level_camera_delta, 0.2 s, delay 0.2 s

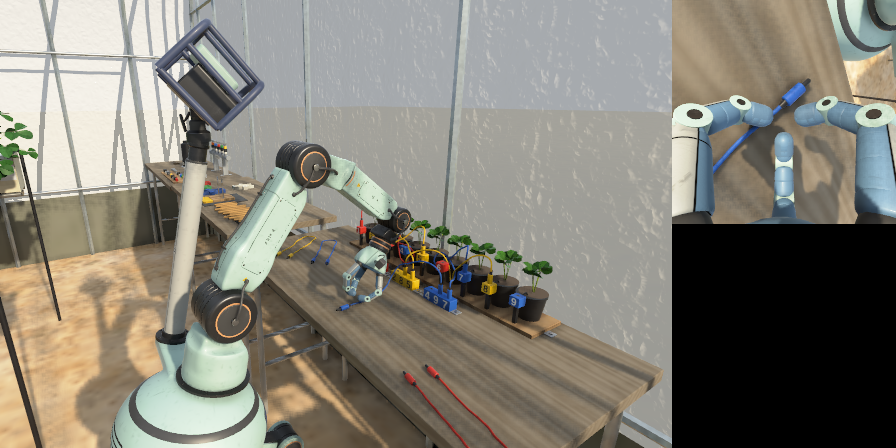R 46 532 1021, -47 82 -33, -83 -29 47, 23, tips 0 -20 133, 17 10 133, -16 10 132. Base. Camera 561, 0 30 96, 100 1 0

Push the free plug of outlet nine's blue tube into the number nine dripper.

R496504496500500500501t500500500i500500500m500500500 B500500500
